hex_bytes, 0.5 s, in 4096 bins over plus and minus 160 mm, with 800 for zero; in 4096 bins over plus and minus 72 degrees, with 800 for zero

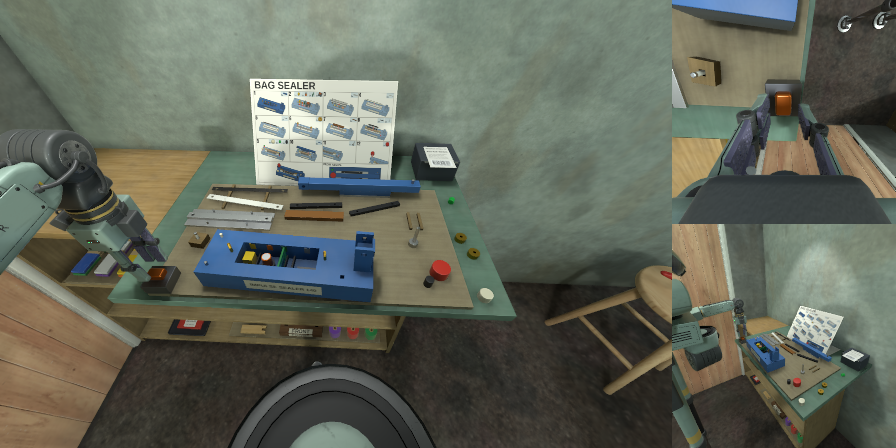R -379 434 300, -1 100 -1, 0 -1 -100, 36. Base. Camera 519, 0 73 69, 100 0 0

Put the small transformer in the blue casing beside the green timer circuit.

7FF7F590E80C8017F2B33800800800
